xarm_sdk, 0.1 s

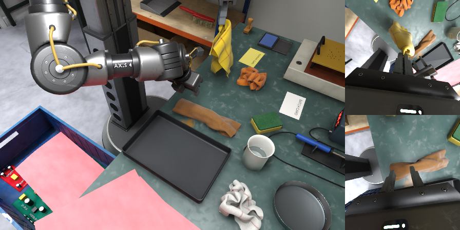R 357 -113 123, 8 42 -90, 100 -1 8, 39. L 363 47 313, 5 -1 -100, 57 -82 3, 2. Base. Camera 637 -634 741, -35 51 -79, 83 56 0
right.set_servo_cartesian([357.5, -112.9, 123.4, 174.7, -24.9, 91.9])
right.set_gripper_position(302)
left.set_servo_cartesian([362.9, 46.9, 312.6, 178.0, -2.1, 34.5])
left.set_gripper_position(19)
base.move(0.0, 0.0, 0.0)

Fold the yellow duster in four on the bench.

right.set_servo_cartesian([357.5, -112.8, 123.4, 174.7, -24.9, 91.9])
left.set_servo_cartesian([349.3, 45.9, 302.5, 178.5, -1.6, 26.0])
left.set_gripper_position(0)
base.move(-0.1, 0.0, 0.0)
